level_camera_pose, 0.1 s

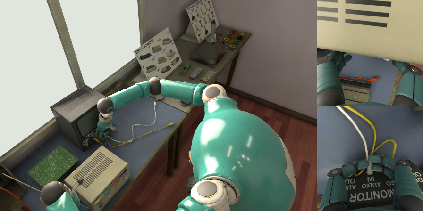R -281 934 708, -17 98 3, -60 -8 -80, 0, tips 0 -11 130, 12 4 129, -12 9 131. L -328 909 354, 1 97 26, 84 13 -52, 90, tips 0 54 145, 12 -53 147, -12 -53 147. Base. Camera 967, 0 71 71, 100 0 0
R430734427483598503440492420000t500500500i500500500m500500500 L418727339501597526584513448090t500500500i500500500m500500500 B500500500

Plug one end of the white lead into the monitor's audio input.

R428733428482598503440492421000t500513491i500492495m500488493 L418727339501597525584513448090i500500499
